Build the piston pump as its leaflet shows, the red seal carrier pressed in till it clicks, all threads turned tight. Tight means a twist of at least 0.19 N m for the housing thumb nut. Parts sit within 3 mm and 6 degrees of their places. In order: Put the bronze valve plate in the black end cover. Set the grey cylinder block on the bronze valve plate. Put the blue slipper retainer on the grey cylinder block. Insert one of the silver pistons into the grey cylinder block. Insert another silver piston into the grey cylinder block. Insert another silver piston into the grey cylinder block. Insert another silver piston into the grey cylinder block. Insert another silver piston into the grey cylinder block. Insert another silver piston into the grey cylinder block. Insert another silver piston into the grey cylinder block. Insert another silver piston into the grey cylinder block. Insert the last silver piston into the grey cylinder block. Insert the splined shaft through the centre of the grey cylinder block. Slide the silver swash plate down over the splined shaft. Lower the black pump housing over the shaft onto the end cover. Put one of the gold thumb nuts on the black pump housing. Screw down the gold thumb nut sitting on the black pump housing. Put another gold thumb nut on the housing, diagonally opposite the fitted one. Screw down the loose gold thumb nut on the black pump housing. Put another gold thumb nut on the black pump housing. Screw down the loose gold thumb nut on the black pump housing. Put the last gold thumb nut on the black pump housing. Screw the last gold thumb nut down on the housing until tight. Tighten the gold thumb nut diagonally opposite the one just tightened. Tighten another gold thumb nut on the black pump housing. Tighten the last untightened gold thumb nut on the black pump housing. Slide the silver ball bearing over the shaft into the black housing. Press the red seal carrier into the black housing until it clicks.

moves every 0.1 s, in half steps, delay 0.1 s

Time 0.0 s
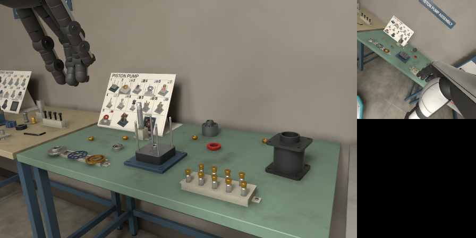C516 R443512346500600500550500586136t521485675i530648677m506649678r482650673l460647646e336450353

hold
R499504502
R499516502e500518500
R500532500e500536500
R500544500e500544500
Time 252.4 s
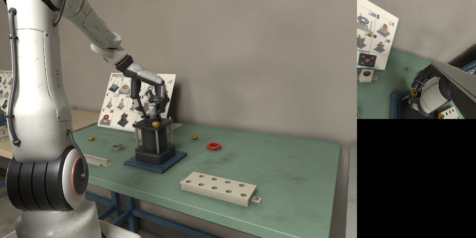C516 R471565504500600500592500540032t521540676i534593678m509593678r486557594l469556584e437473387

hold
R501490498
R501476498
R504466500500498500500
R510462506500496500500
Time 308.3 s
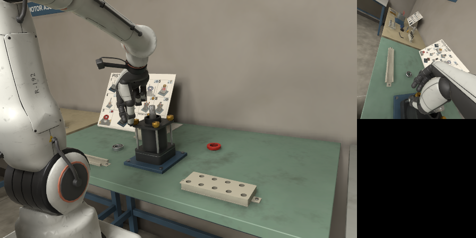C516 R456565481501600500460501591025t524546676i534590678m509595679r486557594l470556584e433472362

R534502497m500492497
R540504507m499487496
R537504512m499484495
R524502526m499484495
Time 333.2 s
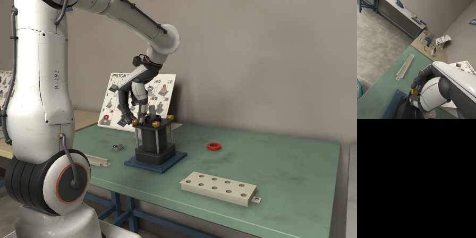C516 R460566484502600498417503556016t521549676i534586678m509587678r486557592l470555584e444473384

R501498498500502500500t503526490i498486495m499486494r500500496l501501496
R501498498500512500500t503530489i497484495m499484493r500500496l501501496
R501498498500522500500t504534486i497483494m499482492r500501496
R502498497501530498500t505538484i496482493m499480491r500501496l500501497
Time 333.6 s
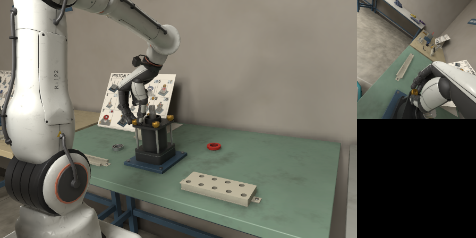C516 R460566484501600498421502561015t521549676i534584678m509587678r486557587l470557578e442472381

R504498498501534498500m499479490r500501496l500501497
R503500499499536497500r500501496l500501497
R505500499499540497500t509538484i497484494m498477489r500501497l500501497
R505500499499540497500
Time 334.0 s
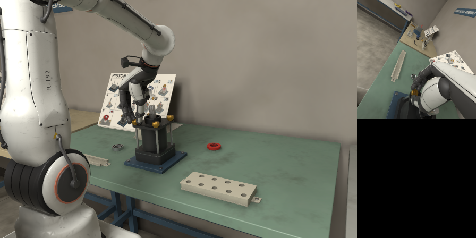C516 R459566484500600498438502578015t516549676i533582677m511590679r486558582l469558575e438471374

R507498500499538497500t513538484m496474488r499502498l500501498
R507498500499536497500
R509498501499536495500t517537484i497488495m495471486
R511498502499534495500t520537484m496472487r500502499
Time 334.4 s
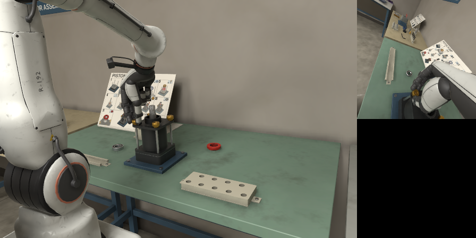C516 R458566484499600498460501591014t511550675i533579676m511593680r486560580l469559573e435471367

R513498501499530495500t515537485i497487494m496473488
R515498502500524493500
R520500502500518493500t499530486
hold
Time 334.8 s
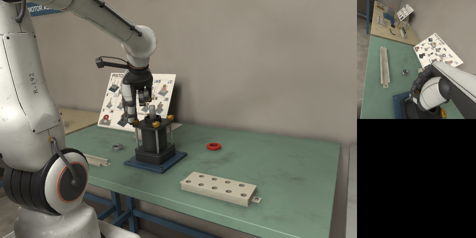C516 R457566484498600498476502597004t528559673i531575674m510595681r486561579l469559572e434471363

R522500502
R522500502500506493500
hold
R522500502
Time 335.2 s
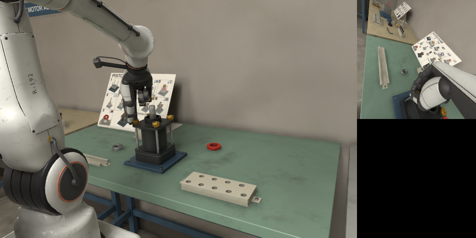C516 R457566484498600498477502597004t528560673i531575674m510595681r486561579l469559572e434472363

Rt497525489i499491497m498474489
R522500502499500495500t496514494i500498499m498479491r500499502l501499502
R522500502499490495500t494495501i501509502m498490495r500497509l501497508
R521500503500468496500t492482503i502516503m498497497r500498509l501498508
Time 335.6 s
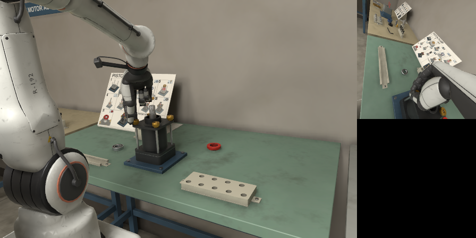C516 R457566484499600497473502596005t530559673i532578675m511595681r486560583l469558575e434471364

R521500503500450496500t490480504r500498506l500498505
R517500503500440496500t488480503i501509502m498497497r500500503l500500502
R506502501498430499500t496492501i500503501m498494497r500500503l500500502
R502500501498424499500t500499500m499494497r500500503l501500502
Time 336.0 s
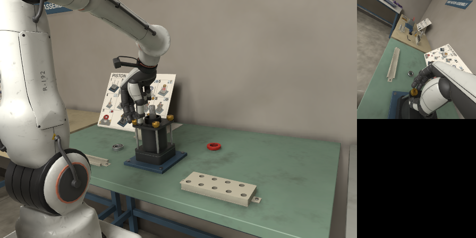C516 R460566484502600498433503574034t519538677i534592678m509593678r486558590l469557581e440471376

R502500501499446502500t502503500r500500503l501500502
Rm500500501r500499502l501500502
Rm500502502r500499502l500499502
R499500497497500501500m500502501
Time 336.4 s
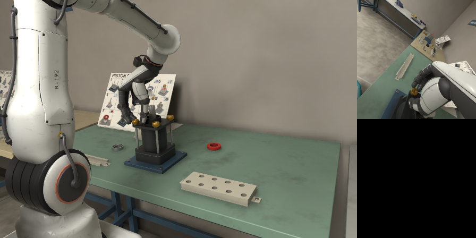C516 R460566485502600499418502556031t521540677i534593679m508591678r486558593l470556584e444472383

Rt501501500
hold
Rt501503500i500497500m500498500
Rt500506500i500493500m500495500
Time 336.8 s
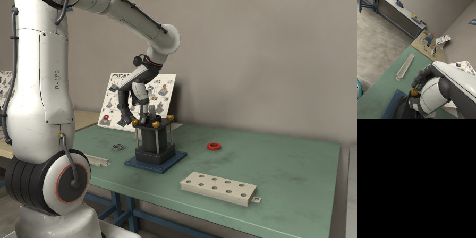C516 R460566484502600498417503556030t521541677i534592679m508592678r486557594l469555584e444473384

hold
Rt500506500i500493500m501495500
Rt500505500i500498499m501495500
Rt500505500m500499500
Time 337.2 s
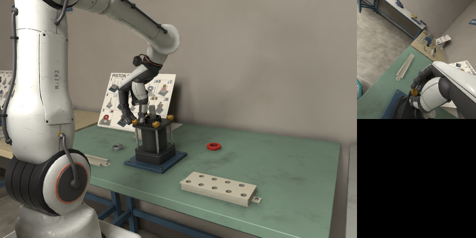C516 R460566485502600498417503556018t521547677i534587679m509587678r486557594l469555584e444473384

Rt500504499i499494499m500498499
Rt502519494i498486497m499491496r500500497l501501498
Rt504533487i496479493m499483492r500500496l501501496
Rt505539483i496477491m499480491r500500496
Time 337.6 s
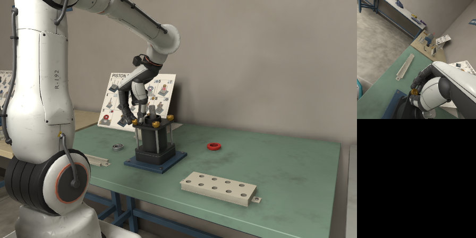C516 R460566485502600498417503556015t521549677i534585679m509586678r486557591l470556582e444473384

Rr500500496l501501496
R503500499500508500500t505539482i496477491m499479490r500500496l501501497
R501498498500518500500t505539483m498481491r500500496l501501497
R502498497501528498500r500501496l500501497
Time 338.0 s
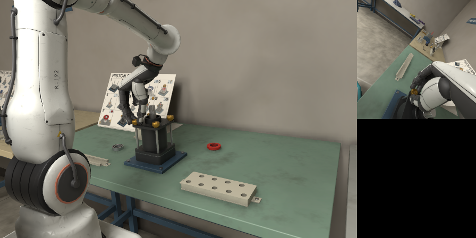C516 R460566485501600498421502562013t521550676i536584679m510585678r486557586l470557578e443472382

R502498497501534498500
R501498498501534498500i493477491m500483492r499501496l500501497
R501498498501536498500
R501498498501536498500r499501497l500501497
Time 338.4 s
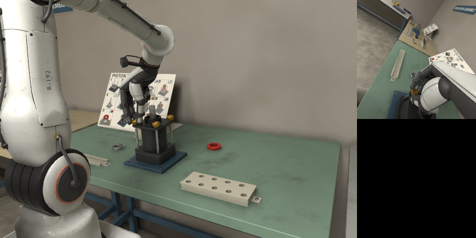C516 R460566484501600497440503580011t517551676i536583678m508584677r486558582l470559574e439471375

R504498498501536498500
R505498499501536498500t512538483m499480491r500502498
R505498499502534497500
R505498499502530497500t516538484i494480492r500502499
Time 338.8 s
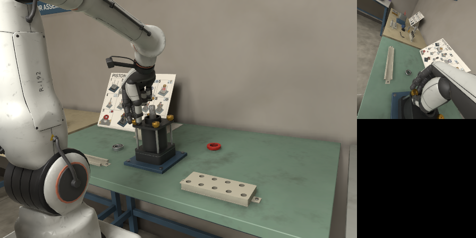C516 R460566484500600497463502593011t514551675i536582678m509585677r486560580l469559572e435471368

R504498498499526497500
R505498499499522497500
R505498499501516498500t518538484i494478491
R505498499501510498500
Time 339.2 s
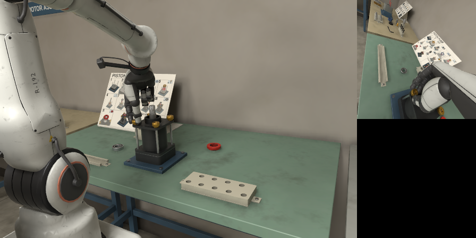C516 R460566484500600498477502597010t513552675i536582678m509584677r486561580l469559572e434471364

Rt520538484
hold
Rt522538483i493477490
Rt518533487i494480492m499483492
Rt508514496i497492497m500493497
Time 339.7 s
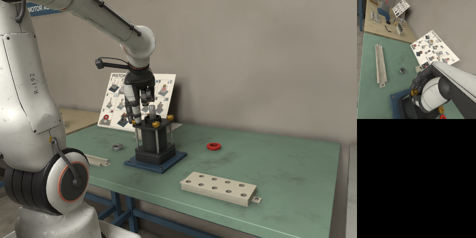C516 R460566484500600498479502598010t513552675i536582678m509584677r486561580l469559572e434471363

Rt500499500i501500500m500501500
Rt500499500i500501500
Rt500498500i500502500m500501500
R504498498t501498500i499502500m500502500
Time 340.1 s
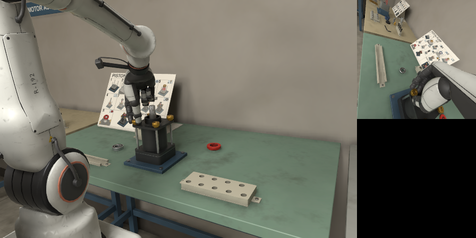C516 R460566484500600498479502598014t512550675i537585679m509586678r486561580l469559572e434471363

Rt501495500i499503499m500504500r500500501l500500501
Rt504492501i499507499m500508500r500497504l500499502
Rt506493501i498507498m500506500r500497509l501497507
Rt506496501i497505499m500502500r500499506l500498504
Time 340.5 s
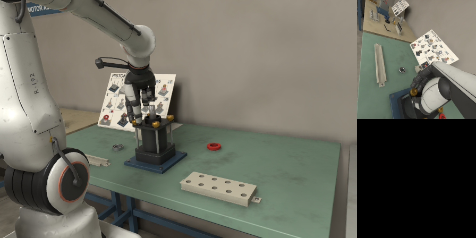C516 R460566484501600498480502598027t515544676i536591678m509592678r486559582l469559574e434472363

Rt504498500i498500500r500499504l501498507
R500488500r500500503l501499506
R500472500t502499500
R503456499r500500503
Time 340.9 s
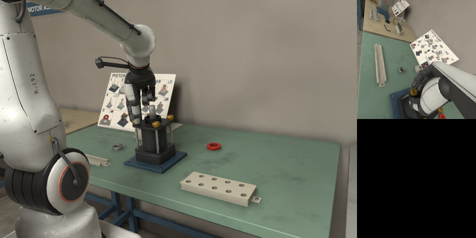C516 R460564484501600498480502598031t520541676i534593678m509593678r486557589l470556583e433472362

R507446500500496500500r500500503l500500501
R523442504500492500500r500500503
R541446510500490500500
R565462515502488501500
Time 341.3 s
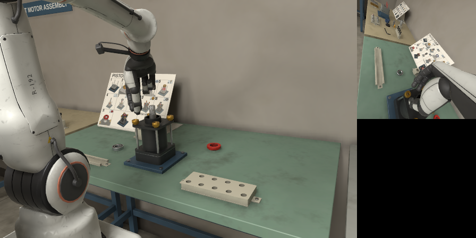C516 R464553485501600498476502597031t521540676i534592678m509593678r486557593l469556584e434471364

R587476521502484501500
R593498523501484503500
R585520522501486503500
R565540515502488501500
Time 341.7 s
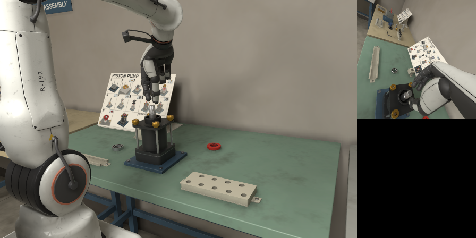C516 R481549490500600500465500594031t521540676i534592678m509593678r486558593l469556584e442472378

R544552508501492498500
R522552502501496498500
R507546500
R501538498
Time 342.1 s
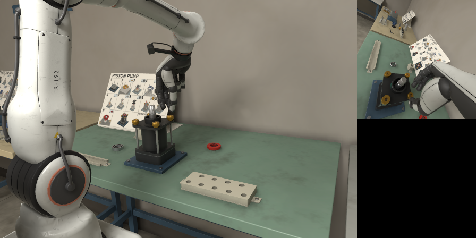C516 R490560492499600500460500591031t521540676i534592678m509593678r486558593l469556584e447473384

R499530497
R499522497
R499514497
R501508498
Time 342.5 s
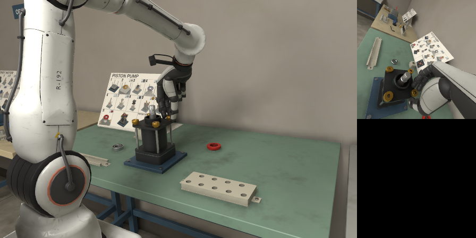C516 R489566492499600500460499592031t521540676i534592678m509592678r486558593l469556584e448473385

hold
hold
R502500497t500503500i500497500m500496500
R502494497t500504500
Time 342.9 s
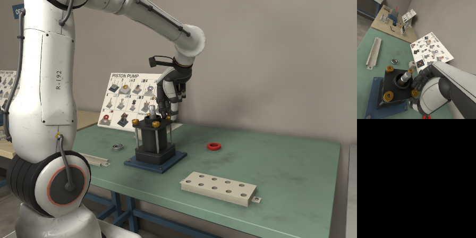C516 R490566492499600501460499592030t522541676i534592678m509592678r486558593l469556584e448473385

Ri500496500m500496500
Rt500503500i500497500m500496500
Rt500503500i500497500m500496500
R498498499500502500500t500503500i500496500m501500500
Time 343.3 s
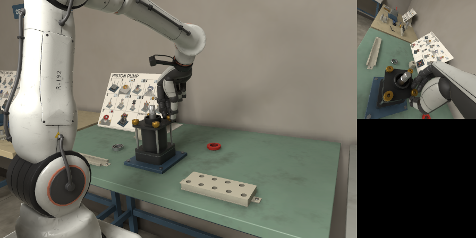C516 R490566492500600500460499592021t522545676i534587678m509587678r486558593l469556584e448473384

R499498497500510500500t500503500i500496500m500501500
R499498497500520500500t500499500i500501500m500499500
R499498497501528498500t501513496i498495498m499491497r500500499l501500499
R499498497501534498500t503527490i497487495m499485494r500500496l501501496
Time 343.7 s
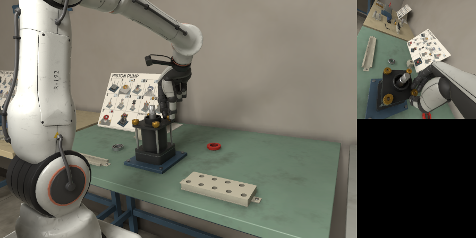C516 R490566492500600500473500596017t522547676i534586678m509587678r486558593l470556584e445472382

R499496497501536498500t504538484i497481493m499481491
R499496497501536498500t505536485r500500496l501501496
R501496498501536498500t506533487i497484494r500500496l501501497
R501496498501536498500t506525491i497488496m499485494r500500496l501501497
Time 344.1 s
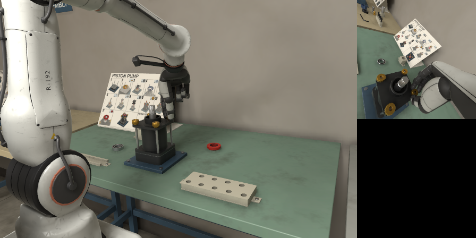C516 R489566492500600500500500600013t518550675i535583677m509586678r486558588l470557579e440471376

R501496498501534498500t508526490r500501496l500501497
R501496498501532498500t510530488i496487495m499483492r499501496l500500497
R501496498501530498500t511534486i496485494m499481491r499501496l500501497
R501496498501526498500t512535485i496484494m499480490r499501496l500501497
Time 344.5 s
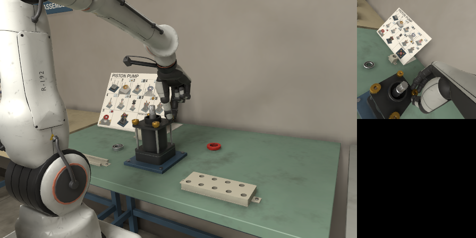C516 R489566492500600501524499597013t516550675i534583677m508586678r486558583l470558575e438471372

R501496498498520499500l500501497
R503496499498514499500t514535486r500502498l500501498
hold
hold
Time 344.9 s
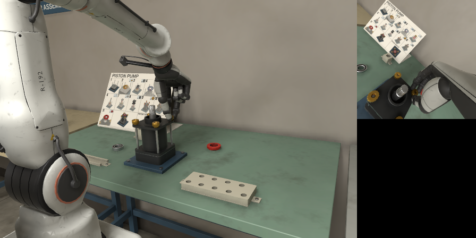C516 R489566492501600501534499594012t516551675i534583677m508585677r486560580l469560572e437471371

Rt515535485r499502499
hold
Rt512527490i497487495m500485493r500501500
R503496499500498500500t504509498i499496499m500495498r500499500
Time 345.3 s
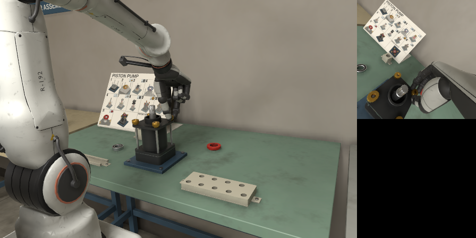C516 R489566492501600501534499594012t516550675i535583677m508585677r485561579l469560572e437471371

R504496498500490500500t499500500i500501500m500501500
R502498497500476500500t500499500m500501500r500499500
R502498497500464500500t500499500i500502500m500502500
R504498498499460502500t500498500i499502500m500502500
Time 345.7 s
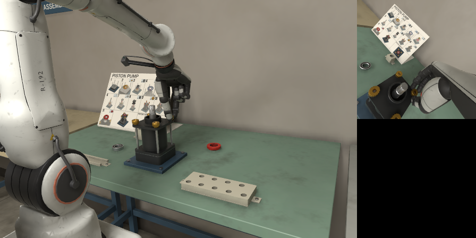C516 R489565492501600501517499598017t516548675i535586678m508587678r486560580l469560572e438471372

R501500498499458502500t501494500i499505500m500506500r500499502l500499502
R501500498501450503500t503493501i499506500r500496504
R501500498501444503500t504495501i499506500m501503500r500498508l501497507
R500500500501440503500t504498501i499502500m501500500l501499504
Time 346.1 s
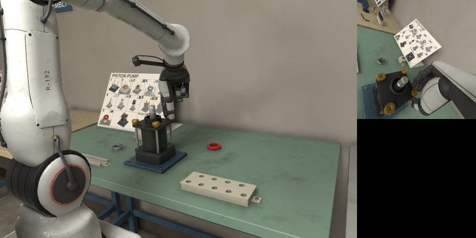C516 R490565491501600501481500598029t518542676i534592678m508593678r486557584l469558575e443472379

R500500500501452503500r500500505l501498507
R500500500501474503500r500500503l501499506
Rr500500503
Rr500500503
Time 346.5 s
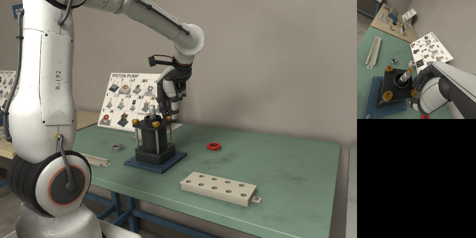C516 R490566492501600501459499591030t520541677i533592678m509592678r486557590l470556583e447473384

R499498497499500502500r500500503l500500501
Rr500500503
hold
Rt501505500i500497500m500495500
hold
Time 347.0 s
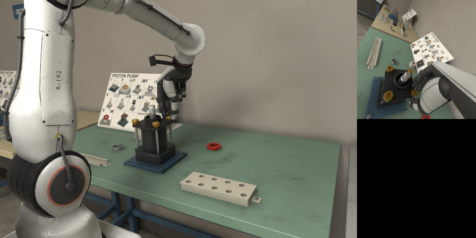C516 R490566492500600501459499591029t520541677i533592678m509592678r486557594l469556584e448473384

Rt501505500i500496500m500495500
Rt500504500i500496500m500495500
Rt500504500m501500500
Rt500499500i500496501
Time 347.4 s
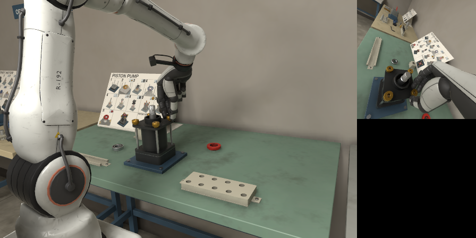C516 R490566492500600501459499591019t521547677i533588678m509587679r486557594l469556584e448473384

Rt500505498i500499499m500496498
Rt502519494i499492497m499488496r500500497l501500498
Rt503529490i498488495m499484494r500500496l501501496
Ri498488496r500500496
